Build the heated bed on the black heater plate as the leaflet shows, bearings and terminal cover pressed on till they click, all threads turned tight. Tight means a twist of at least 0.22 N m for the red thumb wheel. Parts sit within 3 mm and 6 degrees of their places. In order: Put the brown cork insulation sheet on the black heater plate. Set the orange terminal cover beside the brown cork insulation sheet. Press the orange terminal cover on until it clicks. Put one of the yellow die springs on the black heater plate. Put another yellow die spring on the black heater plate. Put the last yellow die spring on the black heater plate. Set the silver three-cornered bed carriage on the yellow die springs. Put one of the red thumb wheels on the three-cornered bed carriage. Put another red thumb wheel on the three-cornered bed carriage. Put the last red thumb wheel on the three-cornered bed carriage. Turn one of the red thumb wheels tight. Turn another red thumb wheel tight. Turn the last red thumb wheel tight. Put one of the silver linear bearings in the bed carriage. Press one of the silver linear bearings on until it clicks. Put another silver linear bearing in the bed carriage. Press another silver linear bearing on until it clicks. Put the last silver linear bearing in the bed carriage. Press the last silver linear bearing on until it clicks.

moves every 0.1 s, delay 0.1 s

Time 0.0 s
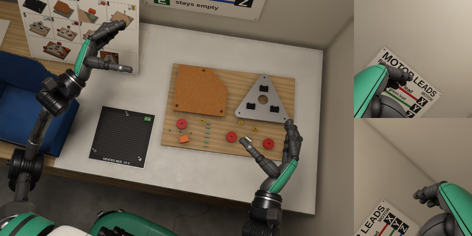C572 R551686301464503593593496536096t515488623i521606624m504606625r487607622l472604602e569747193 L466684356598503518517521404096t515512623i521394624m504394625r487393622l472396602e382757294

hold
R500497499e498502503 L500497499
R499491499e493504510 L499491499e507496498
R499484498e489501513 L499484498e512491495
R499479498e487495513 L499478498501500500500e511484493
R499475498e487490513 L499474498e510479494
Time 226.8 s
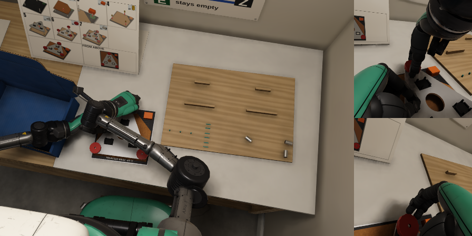C572 R454774346500600501571499571037t514520625i523571625m506571625r490543556l478542551e507723280 L440776328574562473465501406000t516450622i517444627m506455563r490457556l478458551e332705282

Ri500502500r500499502l500499501
Rt501500500r500497506l500500503
R500499501500495501500r500499504l500499503
R500496502500475501500t501501500i500501500r500499506l501497504e527492498
R500493502500454500500r500499505l501498505e545485495
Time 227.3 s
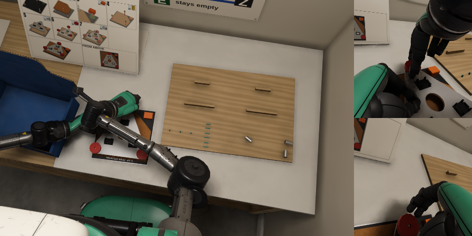C572 R454773346500600501569500572042t515518625i523574625m506575625r490541560l478541554e508723280 L440776328574562473465501406000t516450622i517444627m506455563r490457556l478458551e332705282

R501493502500445500500e550482491
R500496501499443500500r500500502e546481489
R500499500499443500500r500500501l500500501e539479491
R499500500499444501500l500500501
R500500501500450502500e520473502
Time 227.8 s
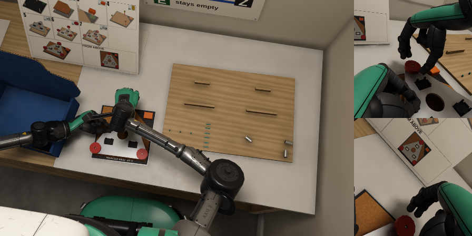C572 R454771346501600499472501596042t515518625i523575625m506575625r490540565l479539559e532711276 L440776328574562473465501406000t516450622i517444627m506455563r490457556l478458551e332705282

R500499502500456502500
R501499503500459501500
R501500502500460501500
R500499502500460501500
R499500502499457501500
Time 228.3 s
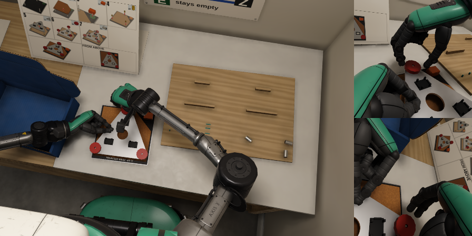C572 R454772345501600499415501553042t515518625i523575625m506575625r490540566l479539559e534704279 L440776328574562473465501406000t516450622i517444627m506455563r490457556l478458551e332705282

R499502501499452501500
R499504501499448501500
R499507501500446500500
R499507501500453500500t500506500i500496500m500495500
R499504501499473500500
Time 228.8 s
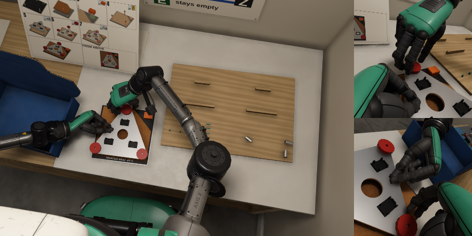C572 R454773346501600500405500468042t515518625i523575625m506575625r490540566l479539559e516706288 L440776328574562473465501406000t516450622i517444627m506455563r490457556l478458551e332705282

Rt500506500i500496500m500495500
Rt500501499i500496500m500495500
Ri500496500m501495500
Ri500496500m501500499
Rt500506499i500499500m500498499
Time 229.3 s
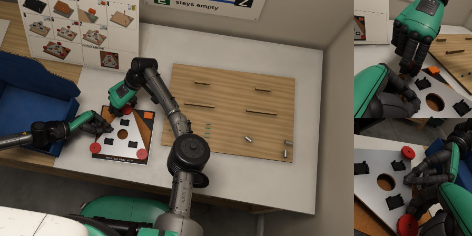C572 R454774346500600499416500446033t515521625i524569625m506568626r490540566l479539559e506705291 L440776328574562473465501406000t516450622i517444627m506455563r490457556l478458551e332705282

Rt501512498i500498499m500496498r500500498l500500498
Rt501514498i499497499m500494499r500500497l501500497
Rt501512498 Li509547469
R500500501500508500500t500510498i499496499m500494498r500500497l501501497e513499498
R500501501500529500500r500500497
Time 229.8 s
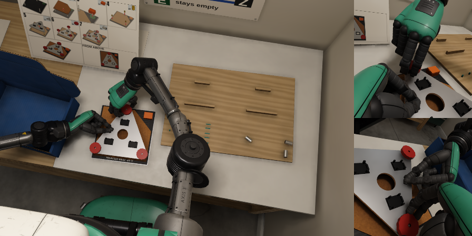C572 R454774346501600499415500447031t515523624i523569625m506569626r490540563l479539557e506705291 L440776328574562473465501406000t516450622i517444627m506455563r490457556l478458551e332705282

R501501501500547500500t501511498i500495499l500500498
R501500501500553500500t501513497m499494498r500500497l500500498
R501501502500552500500t502514497i499494499m499493498l500500498e542495480
R501501502501547500500t502514497m499492498r500501497l500501498
R500501501501542501500l500501498e521495488
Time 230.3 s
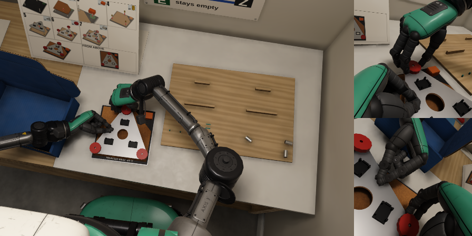C572 R454774346501600499402502519031t515523624i524569625m506569625r490540559l479540553e528706282 L440776328574562473465501406000t516450622i517444627m506455563r490457556l478458551e332705282

R500501501500539501500
R500501501500539501500r499501499l500501499
R500501501500539500500
R500501501500542499500
R500501502500549499500r500501499
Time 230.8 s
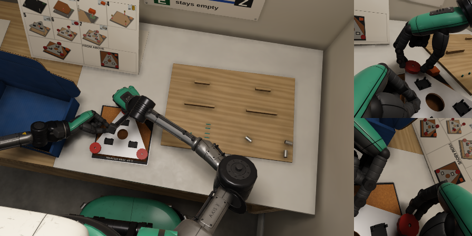C572 R454774346500600499440500580031t515524624i524569625m505569626r490541557l478541551e535706277 L440776328574562473465501406000t516450622i517444627m506455563r490457556l478458551e332705282

R500501502500555500500
R500501502500557500500
R500501502500558499500e455519512
R500501502499558499500
R500501501499549498500
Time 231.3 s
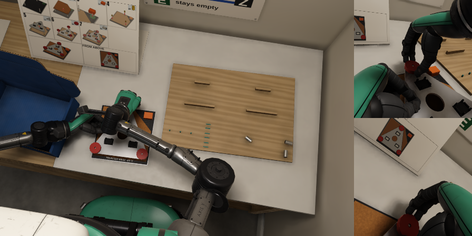C572 R454774346498600501533500595031t515523624i524569625m505568626r490542556l478542551e520718279 L440776328574562473465501406000t516450622i517444627m506455563r490457556l478458551e332705282

R500500501499527498500
R500501501499509499500
hold
hold
Rt502509498i500497499m500496498
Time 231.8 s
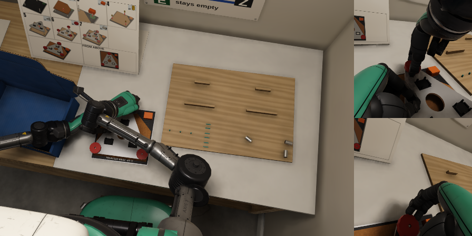C572 R454774346499600501571500571031t514523624i523568625m505568626r490542556l478542551e508721281 L440776328574562473465501406000t516450622i517444627m506455563r490457556l478458551e332705282

Rt500502500i500499500m500499500
Rt500499500i500501500m500501500
Rt500498500i500502500m500501500
Rt500498500i500502500m500502500
Rt500498500i500503500m500503500
Rt500497500i500504500m500504500
Rt500498500m500505500r500499502l500499501
Rt501499500r500499504l501497503
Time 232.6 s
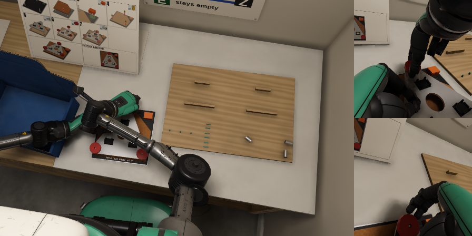C572 R454774346500600501571500571039t514519624i524573625m505572626r490542556l478542551e507721281 L440776328574562473465501406000t516450622i517444627m506455563r490457556l478458551e332705282

R501500501m501501500l501498505
R501499501500492500500t501501500r500499506l500499503
R500495502500470500500l500500502e530491497
R500493502500452500500r500499505l500500502e546484494
R501494501500444500500r500500502e549481491
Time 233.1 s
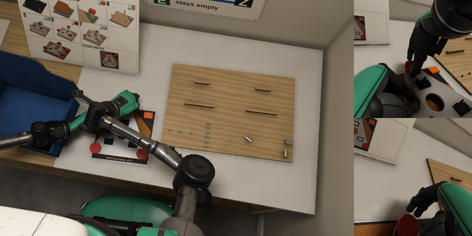C572 R454773347500600500556500583041t515519624i524574625m506575626r490540563l478539556e513720281 L440776328574562473465501406000t516450622i517444627m506455563r490457556l478458551e332705282

R500496500500443500500r500500502e544480489 Li509547469
R499498501500443501500l501500502e537478491
R499499501499445501500
R500500501499451501500e517474503
R501499502500457501500l500500501
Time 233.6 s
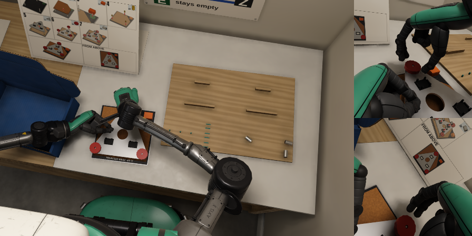C572 R453772345501600499451501587041t515519624i524575625m506575626r490540566l479539559e534706278 L440776328574562473465501406000t516450622i517444627m506455563r490457556l478458551e332705282

R501499503500460501500
R501500503499461501500
R500500502499461501500
R499500502500458501500
R499502501499454501500
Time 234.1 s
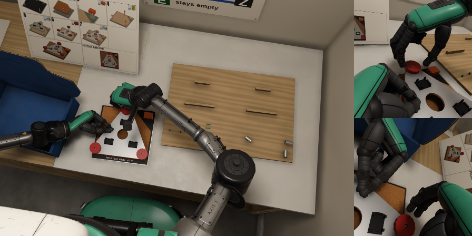C572 R454772346502600499408502538041t515519624i524575625m506575626r490540566l479539559e532702281 L440776328574562473465501406000t516450622i517444627m506455563r490457556l478458551e332705282

R499504501499450501500
R499507501499448501500
R500508501500453500500t500504500i500496500m500495500e444494522
R500505501500472500500t500505500i500495500m500494500
Rt500505500m500494500
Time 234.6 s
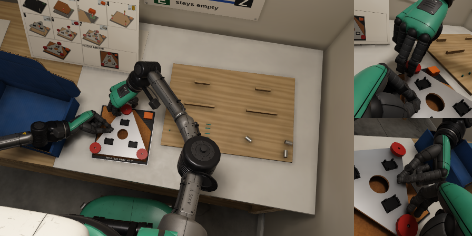C572 R454774346500600499412499453040t515520624i524574625m506574626r490540566l479539559e510704290 L440776328574562473465501406000t516450622i517444627m506455563r490457556l478458551e332705282

Rt500499500i500495500m500494500
Rt500499500i500495500m500499499
R500501501t500504499i500499500m500498499
Rt501511498i499499499m500496498r500500498l500500499
Rt501516497i499496499m500493498r500500497l501500497
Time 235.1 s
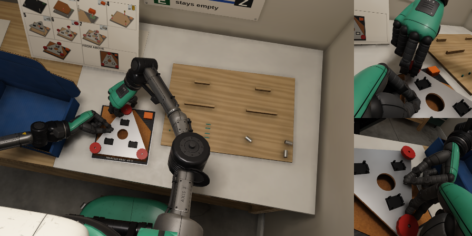C572 R454774346500600499416500446034t515520625i524569626m506569626r490540566l479539559e506703292 L440776328574562473465501406000t516450622i517444627m506455563r490457556l478458551e332705282

R501500501500507500500t501516497i499494499m500492498
R500501501500527500500i499493499r500500497l501501497
R500501501500546500500m499492497r500500497l501500497
R501500501500552500500e552501478
R501501501500550500500r500500497l500500498
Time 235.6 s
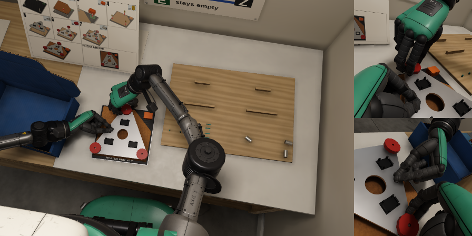C572 R454774346501600499402501479031t515523624i523569625m506568626r490540562l479540555e519705287 L440776328574562473465501406000t516450622i517444627m506455563r490457556l478458551e332705282

R501501502500546500500
R500501501500541501500r500501497l500501498
R500501501500538501500e515497491
R500501501500538500500
R500501501500538500500t502515497r499501499l500501499
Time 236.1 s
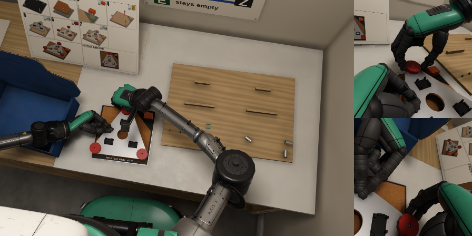C572 R454774346500600498418501557031t514523624i523569626m506568625r490541558l479540552e534702280 L440776328574562473465501406000t516450622i517444627m506455563r490457556l478458551e332705282

R500501501501539500500
R500501501500545499500 Li509547469
R500501502500552499500r500501499l500501499
R500501502500557499500
R500501502501558499500e459520510
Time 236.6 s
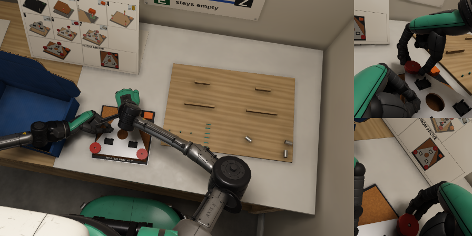C572 R454774346499600499493501600031t515523624i523569626m506568625r490542557l478542551e527714278 L440776328574562473465501406000t516450622i517444627m506455563r490457556l478458551e332705282

R500501502500557499500
R500500501500555499500
R500501501499537498500
R500501501499515498500
hold
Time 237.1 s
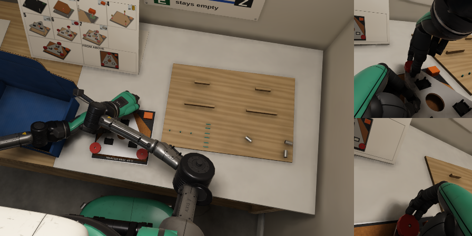C572 R454774346499600501569500572031t513522625i523568626m506568625r490542556l478542551e509720282 L440776328574562473465501406000t516450622i517444627m506455563r490457556l478458551e332705282

hold
Rt505515496r500501499
hold
Rt502509498i500497499m500496499
Rt499501500i500499500m500499500r500499500
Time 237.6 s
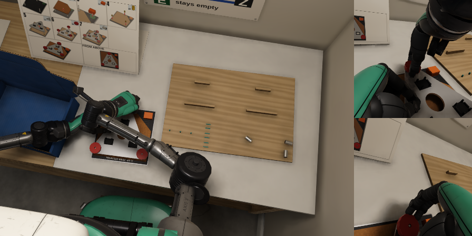C572 R454774346500600501571500571031t514522624i523568626m506568625r490543556l478542551e508720282 L440776328574562473465501406000t516450622i517444627m506455563r490457556l478458551e332705282

Rt499499500i500501500m500501500r500499501
Rt499499500i500502500m500502500
Rt500498500i500502500m500502500
Rt500498500i500503500m500503500
Rt501496500i500505500m500504500r500499502l500499501
Rt501499500i500504500r500499506l501498505
Rt501500500l500498504
Rt501501500l500500504
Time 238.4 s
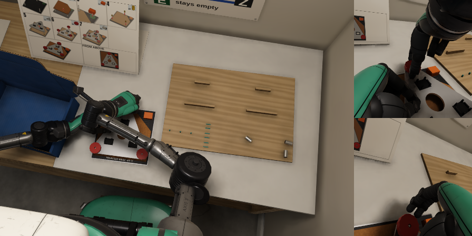C572 R454774346500600501571500571042t514518624i524575626m506574626r490541560l479540554e508720282 L440776328574562473465501406000t516450622i517444627m506455563r490457556l478458551e332705282

R500499501500491500500r500500502l500499504
R500495502500471500500r500500502l501499504e530490498
R501493502500455500500r500500502e544484495
R501495501500449501500r500500502e546482491
R500497501499448501500r500500502l500500501e542482489
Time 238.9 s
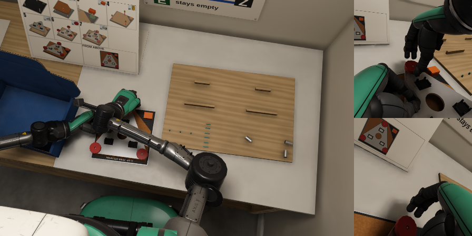C572 R454772346500600500523500597042t515518624i524575626m506575626r490541565l479539559e523714280 L440776328574562473465501406000t516450622i517444627m506455563r490457556l478458551e332705282

R500499501499448500500
R500500501500449501500
R500500501500452501500e520476499
R500500501500455501500
R500499502500459501500e504477508
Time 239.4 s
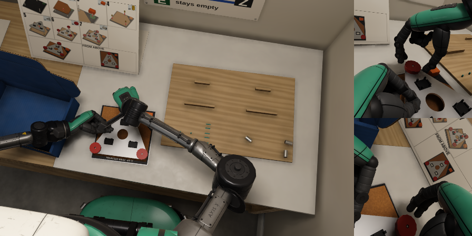C572 R454772345501600499437501578042t515518624i524575626m506575626r490541566l479539560e535703279 L440776328574562473465501406000t516450622i517444627m506455563r490457556l478458551e332705282

R501499503499462501500
R501500503499462501500
R500501502499461501500
R499502501500459501500 Li509547469
R499505501500455501500
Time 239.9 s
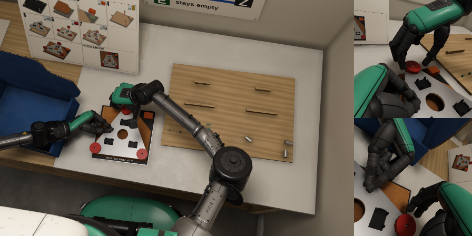C572 R454772346501600499403501525042t515518624i524575626m506575626r490541566l479539560e531701282 L440776328574562473465501406000t516450622i517444627m506455563r490457556l478458551e332705282

R500508501499452501500t500502500i500498500m500498500
R499506501500466501500t500505500i500494500m500494500
R499503501500485500500
Rt501500500i500494500m500494500
Rt500499500i500494500m500494500
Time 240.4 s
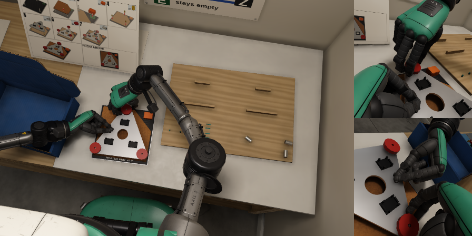C572 R454774346500600499405500470034t515521625i524570626m506569626r490541566l479539560e516705288 L440776328574562473465501406000t516450622i517444627m506455563r490457556l478458551e332705282

Rt500503499i500498499m500498499
Rt501516497i499494498m500494497r500500498l500500498
Rt502526493i499490496m500490495r500500497l501500497
R501500501500501500500t503530491i498486496m500487495
R500500501500509500500m500487495r500500497l501501497
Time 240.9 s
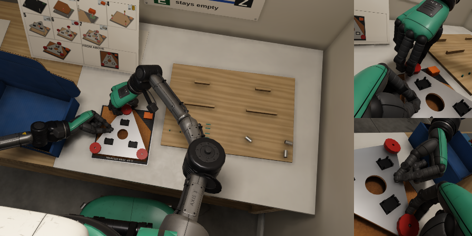C572 R454775346500600499405500470031t514523624i524568625m506568625r490541564l479539558e516705288 L440776328574562473465501406000t516450622i517444627m506455563r490457556l478458551e332705282

R500501501500520500500m500486494r500500497e521498492
R500501501500526500500l500500498
R501501501500527500500r500500497l500500498
R500501502500527500500
R500501502500528500500t506528491r500501497l500501498
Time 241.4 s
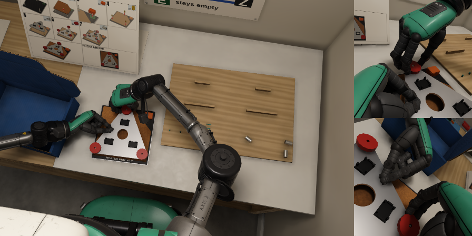C572 R454775345501600499400501508030t513523624i524567625m507568625r491540560l479540554e525704284 L440776328574562473465501406000t516450622i517444627m506455563r490457556l478458551e332705282

R501501502500528500500e517491494
R501501502500528500500
R501501502500528500500t507528491r499501498l500501498
R501501502500528500500
R501501502500528500500
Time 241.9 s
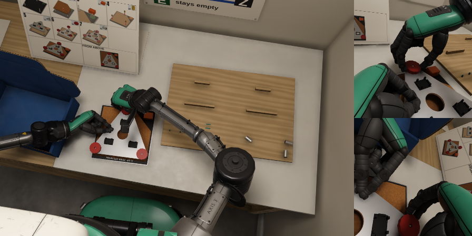C572 R453775345500600499417501555030t512523624i524567625m507569625r490542557l478541552e533700281 L440776328574562473465501406000t516450622i517444627m506455563r490457556l478458551e332705282

R501501502500528500500t509528491m498484494r500501499
R501501502500528500500
R501501502500528500500
R501501502500528500500
R501501503500527500500t510527491i497487496
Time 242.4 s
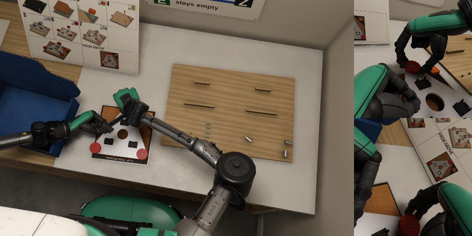C572 R453775346500600500453500588029t512524624i525567625m505568625r490543556l478541551e534703279 L440776328574562473465501406000t516450622i517444627m506455563r490457556l478458551e332705282

R501500503500519500500
R501500502500509500500
hold
hold
R500501501500500500500
Rt511528491
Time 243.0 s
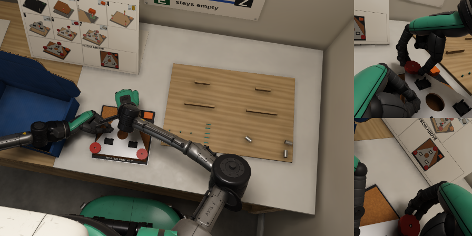C572 R453774346499600500473500596029t513524624i525567625m505568625r490543556l478541551e532707279 L440776328574562473465501406000t516450622i517444627m506455563r490457556l478458551e332705282

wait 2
Rt510526492m500486495
Rt505513497i499494498m500493498
Rt499500500i500501500m500499500
Rt500499500m500501500
Rt500499500i500502500m500501500
Rt501499500i500502500m500502500
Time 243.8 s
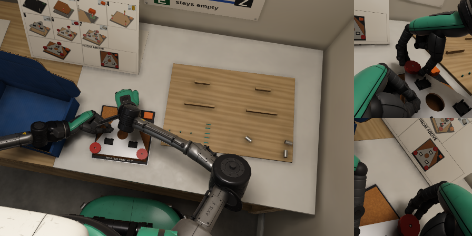C572 R454774346499600500473500596033t513521624i525569625m505570625r490543556l478541551e532707279 L440776328574562473465501406000t516450622i517444627m506455563r490457556l478458551e332705282

Rt501497500i500503500m500503500
R500500501t501496500i499506500m500505500r500498503l501498502
Rt501497500i499505500m501504500r500498506l500498505 Li509547469
Rt501499500i499503500r500499505l500499504
Rr500500503l500499503
R500497501r500500502l500500502
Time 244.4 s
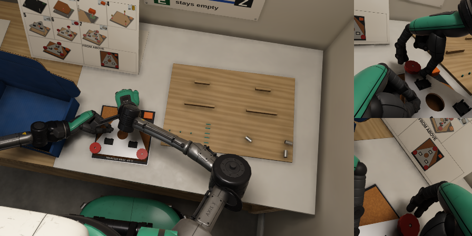C572 R454774346499600500474500596042t514519624i524575625m506575626r490541561l478539555e532707279 L440776328574562473465501406000t516450622i517444627m506455563r490457556l478458551e332705282

R500492502t501500501r500500502
R501492502499501500500r500500502l501500502
Rr500500502l501499502
Rr500500502l501500502
Rr500500502
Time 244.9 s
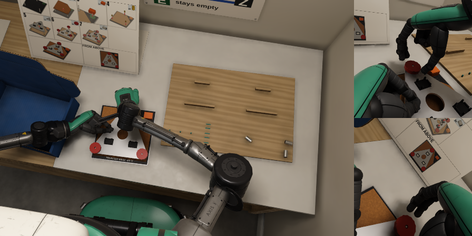C572 R454772346499600500474500597042t515518625i524575625m506575626r490541563l479539558e532707279 L440776328574562473465501406000t516450622i517444627m506455563r490457556l478458551e332705282

Rr500500502l500500501
Rl500500501
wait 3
R500493500500500501500 L498501498t505468479i507543474
R502486498500501504500t500504500i500498501m500497500 L498491498499499503500t503483490i505531484m500501503r500501502l500501501
R505485493499502508500t500506500i500496501m500494500 L498484497500498504500t501512501i500503497m500502507r500502507l501501503
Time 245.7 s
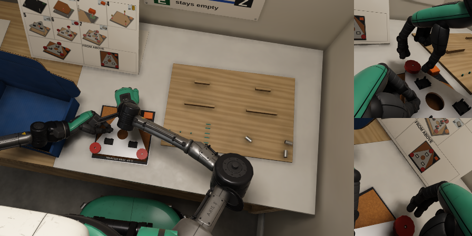C572 R454770346498600500474500597042t515519625i524575625m506575626r490541566l479539560e533706279 L439775327573563473465500406000t513450621i517444627m506455563r490457556l478458551e332704282

R507490487498503512500t500506500i500495500 L498482495501497506500t503530503i498479499m500501508r500501506l501502507
R508495486498503514500t500506500i500493500m500494500 L497487492501496511500t502530503r500501504
R507498488498503514500t500506500i500493500m500494500 L497492491501494515500t500522502r500500502
R506500490497503514500t500506500i500494500m500494500 L497496491502493516500m500500502r500500502l500500502
R506501489497504514500t500505500i500493500m500494500 L495498491502493517500m500500504r500500502l500500502
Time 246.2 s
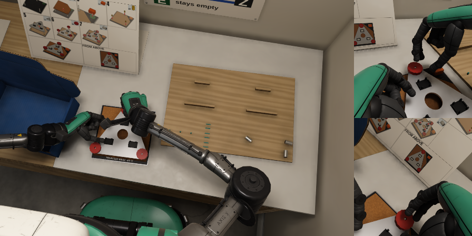C572 R456766340476597497480498598023t515528625i524566626m506566626r490541566l479539560e542706271 L437769324563575480474496404026t515481625i515424626m506456571r490459563l479461558e331690287

R507501488498504513500t500505500i500493500m500494500 L495498490502493517500m500500503r500500502
R507500487498503513500t500506500i500493500m500494500 L496498489502493517500
R507501486498503514500t500506499i500493499m500494499 L496498489502493518500r500501501
R507502487498503514500t500506499i500493499m500494499 L496498490502493518500r500501501
R506503489498503514500t500505500i500494500m500495500e511497483 L497498490502493517500
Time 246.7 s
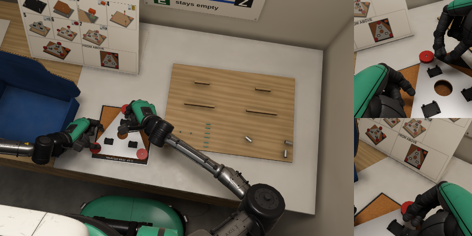C572 R459766333452588495487498599005t515536624i524556626m506557625r490541566l479539560e550707260 L433768319539592491489495401028t515483625i515423626m506457574r490460565l478461559e336683293

R506504489498503514500i500496500m500496500 L497498490502493517500
R507506487498504514500t500504500m500496500 L497498490502493517500
R507509485497504514500t500504499i499497499m500498499 L497499490502492517500
R506510487498503513500t501512495i498494497m500494497r500500498l500500498 L497498489502492517500
R505511491498503511500t502521491i497489496m499491495r500500497l501500497 L497499490502493516500
